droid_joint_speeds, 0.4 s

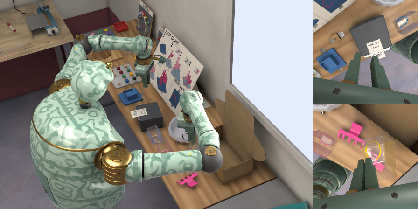R joints 93 30 -82 104 128 -119 74, 465 -105 170, -2 0 -100, 65 -76 -1, 2. L joints 110 56 -92 108 137 -116 39, 472 273 231, 0 0 -100, -79 -61 0, 20. Torso joints 295. Base. Camera -261 -1221 1479, 35 68 -64, 85 -51 -8

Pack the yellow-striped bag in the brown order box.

[0.14, -0.28, -0.14, -1.10, -0.09, 0.20, 0.71, 0.97, -0.01, 0.00, 0.00, 0.00, -0.01, 0.00, 0.00, 0.82, 0.002, 0.000, 0.000, 0.000]
